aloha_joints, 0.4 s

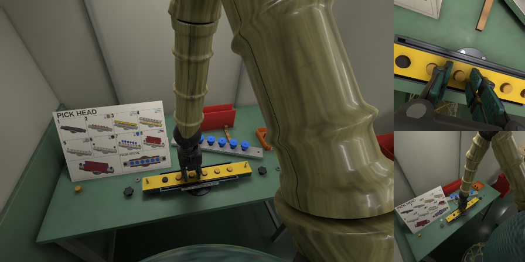R joints 139 -3 7 133 129 6 69, 530 -171 933, 4 -5 -100, -19 -98 4, 36. Torso joints 724. Base. Head -22 44. Camera 126 -31 1576, 67 -27 -70, -38 -93 0
[2.421, -0.059, 0.118, 2.318, 2.255, 0.113, 1.204, 0.32, 0.724, 0.000, 0.000, 0.000, -0.384, 0.768]

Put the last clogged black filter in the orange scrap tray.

[2.463, 0.005, 0.226, 2.294, 2.288, 0.247, 1.204, 0.32, 0.723, 0.000, 0.000, 0.000, -0.384, 0.768]
